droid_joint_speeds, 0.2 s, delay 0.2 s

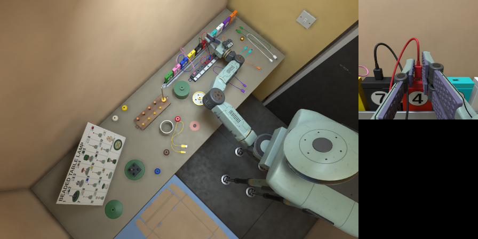R joints 12 101 113 92 -11 -84 67, 788 -503 138, 97 -26 -4, -26 -97 0, 12. Torso joints 607. Base. Camera 552 328 1440, 10 -21 -97, -87 -49 1

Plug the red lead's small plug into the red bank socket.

[0.03, -0.07, 0.00, -0.05, -0.02, -0.02, -0.02, 1.00, -0.001, 0.000, 0.000, 0.00]
